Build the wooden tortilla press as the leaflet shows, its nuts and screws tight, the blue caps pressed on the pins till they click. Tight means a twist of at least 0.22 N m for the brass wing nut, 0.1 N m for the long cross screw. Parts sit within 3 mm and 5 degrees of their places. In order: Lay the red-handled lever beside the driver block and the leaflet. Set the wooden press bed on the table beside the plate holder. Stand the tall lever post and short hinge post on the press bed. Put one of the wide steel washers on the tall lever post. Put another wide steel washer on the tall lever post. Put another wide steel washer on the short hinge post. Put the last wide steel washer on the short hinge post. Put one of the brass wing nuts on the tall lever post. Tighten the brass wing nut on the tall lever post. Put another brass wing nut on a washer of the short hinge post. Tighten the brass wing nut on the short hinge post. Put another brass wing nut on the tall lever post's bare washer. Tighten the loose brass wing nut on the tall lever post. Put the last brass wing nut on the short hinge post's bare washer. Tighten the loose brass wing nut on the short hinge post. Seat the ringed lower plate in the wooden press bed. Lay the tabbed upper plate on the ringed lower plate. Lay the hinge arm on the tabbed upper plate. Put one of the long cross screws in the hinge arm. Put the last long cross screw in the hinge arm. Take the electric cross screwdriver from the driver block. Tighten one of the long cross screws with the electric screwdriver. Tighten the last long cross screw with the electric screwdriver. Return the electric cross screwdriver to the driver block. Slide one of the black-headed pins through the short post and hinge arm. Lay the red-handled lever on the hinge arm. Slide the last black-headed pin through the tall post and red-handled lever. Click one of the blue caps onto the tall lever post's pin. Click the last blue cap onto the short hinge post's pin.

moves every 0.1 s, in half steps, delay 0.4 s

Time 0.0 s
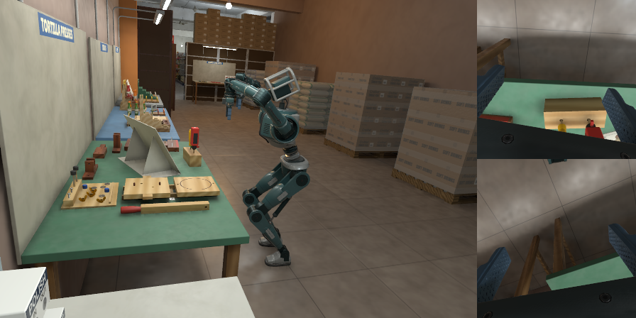C517 R504572811500600500510500401110e534534879 L489580737500600501512501401110e535538678

hold
R500496500 L500496500
R500486500e500486500 L500486500e500486500
R500472500e500470500 L500472500e500470500
R500458500e500458500 L500458500e500458500
R500448500e500456498 L500448500e500456502
R500448500e500456498 L500448500e500456502
R500456500e500458500 L500456500e500458500
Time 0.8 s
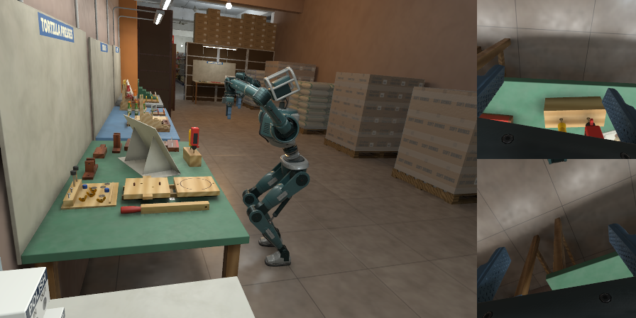C517 R504570811500600500510500401110e534533879 L489578737500600501512501401110e535537678

R500462500e500458500 L500460500e500458500
R500458500e500458500 L500456500e500456500
R500456500e500458500 L500458500e500458500
R500460500e500458500 L500460500e500460500
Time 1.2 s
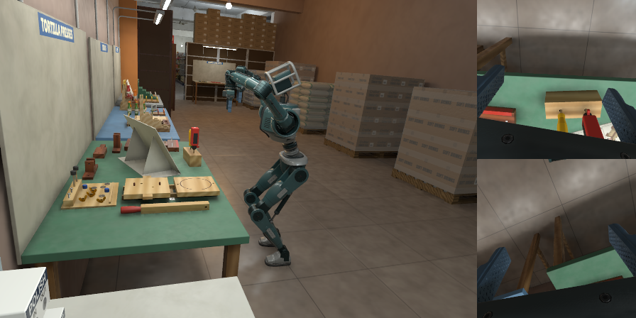C517 R504559811500600500510500401110e534524878 L489567736500600501512501401110e535528678

R500462500e500460500 L500462500e500460500
R500460500e500460500 L500460500e500460500
R500458500e500458500 L500458500e500458500
R500464500e500458502 L500464500e500458498
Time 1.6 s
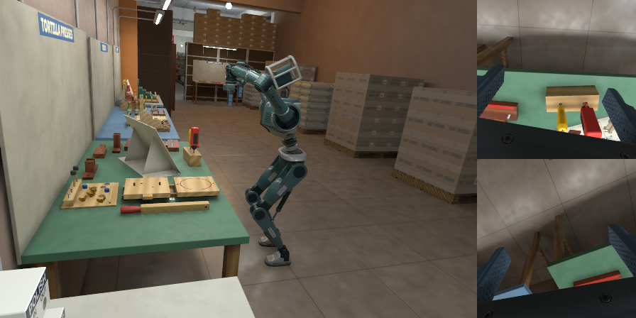C517 R504550811500600500510500401110e534515878 L489558737500600501512501401110e535519678

R500476500e498464504 L500476500e498464496
R500488500 L500488500
hold
hold
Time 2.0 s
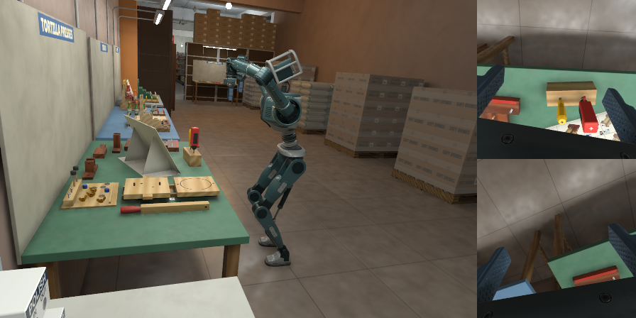C517 R504542811500600500510500401110e534506879 L489549737500600501512501401110e535510678

hold
hold
hold
L498500500
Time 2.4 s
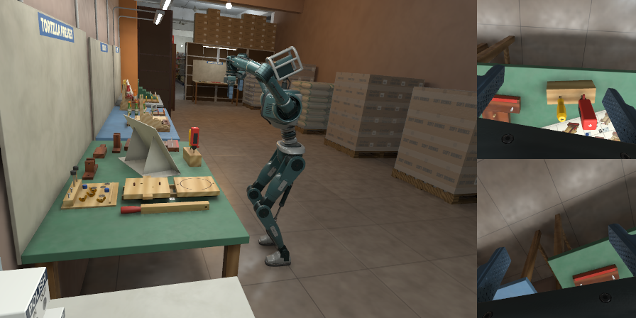C517 R504540811500600500510500401110e534501879 L489547736500600501512501401110e534505678

L492502500500500504500
L486504499502500508500
L478506499503500512500
L468508500505500514500
L458508499505500520500
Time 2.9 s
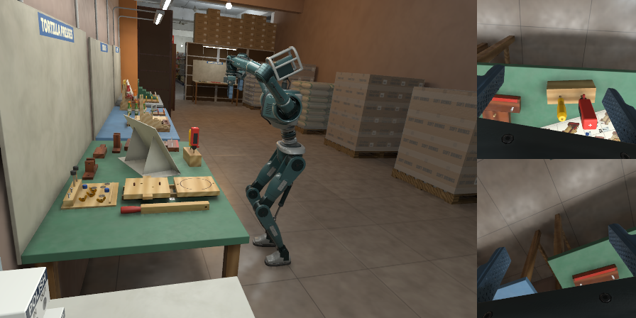C517 R504539811500600500510500401110e534501879 L488547737500600501512501401110e534505678

L452508497505500524500
L446506497504502528500
L438504496506504532500
L432500498506504536500
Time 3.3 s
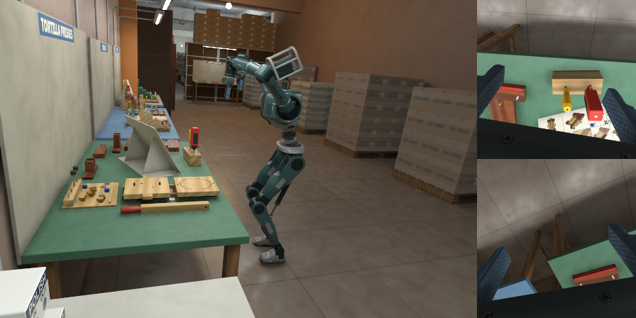C517 R504539811500600500510500401110e534501879 L483549736490599503511504401110e534506677

L428494498506506540500
L428488498505508544500
L426482498505512548500
L426472496503514550500
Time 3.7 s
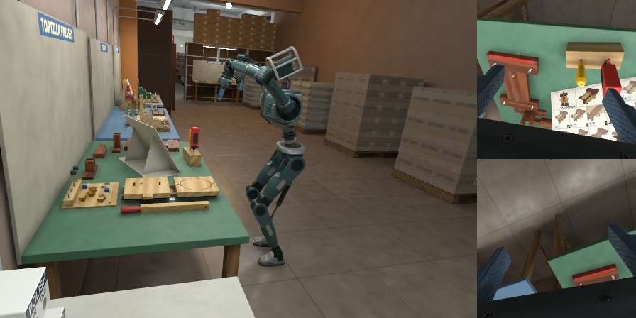C517 R504539811500600500510500401110e534501879 L470550736469595507508510401110e534509674

L430462496501518552500
L438454498499520554500
L446444497495522558500e513516477
L454436495490524560500e517514477
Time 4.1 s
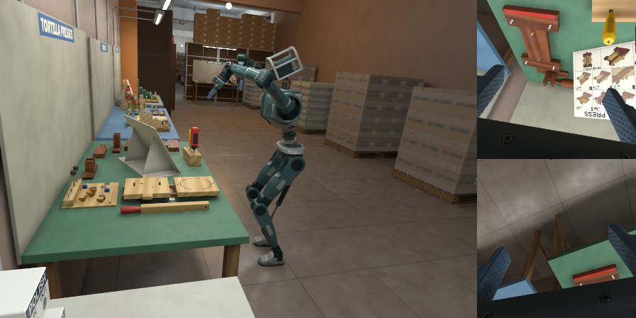C517 R504539811500600500510500401110e534501879 L455547735440579513497514401110e534513670

L468430494484524559500e517514477
L478428493480524559500e517516477
L488424493474524561500e521512477
L501424490468522560500e523512477
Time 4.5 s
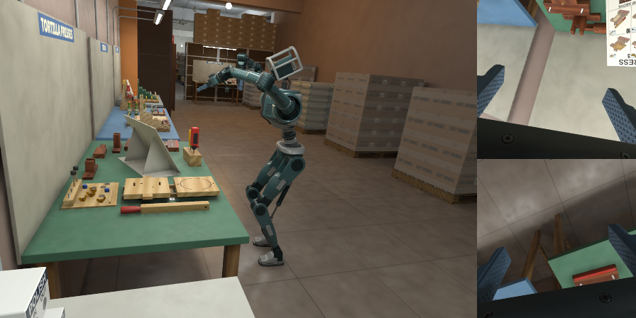C517 R504539811500600500510500401110e534501879 L442536734416550523477506403110e536517666

L511428489464520558500e523512477
L519432489458520558500e525512477
L525442491455518555500e527510480
L531454492449516555500e529512480
